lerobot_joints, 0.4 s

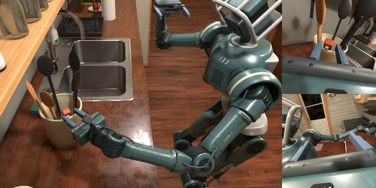R joints 63 35 -8 117 -52 74 -13, 308 -100 416, -16 98 -7, 99 16 3, 110. L joints 52 32 -18 66 -78 48 -53, 705 248 195, 72 -69 -4, -69 -72 6, 38. Torso joints 355. Camera 514 872 793, -6 -77 -63, -100 6 2
{"right_j1.pos": 63.1, "right_j2.pos": 34.6, "right_j3.pos": -7.6, "right_j4.pos": 117.4, "right_j5.pos": -51.9, "right_j6.pos": 74.4, "right_j7.pos": -12.6, "right_grip.pos": 100, "left_j1.pos": 52.1, "left_j2.pos": 32.2, "left_j3.pos": -18.2, "left_j4.pos": 66.3, "left_j5.pos": -78.2, "left_j6.pos": 47.8, "left_j7.pos": -53.2, "left_grip.pos": 35, "t1.pos": 354.8}

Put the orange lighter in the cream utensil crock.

{"right_j1.pos": 63.0, "right_j2.pos": 34.6, "right_j3.pos": -7.6, "right_j4.pos": 117.4, "right_j5.pos": -51.9, "right_j6.pos": 74.4, "right_j7.pos": -12.6, "right_grip.pos": 100, "left_j1.pos": 45.4, "left_j2.pos": 42.1, "left_j3.pos": -13.2, "left_j4.pos": 77.3, "left_j5.pos": -74.1, "left_j6.pos": 50.5, "left_j7.pos": -48.2, "left_grip.pos": 35, "t1.pos": 354.9}
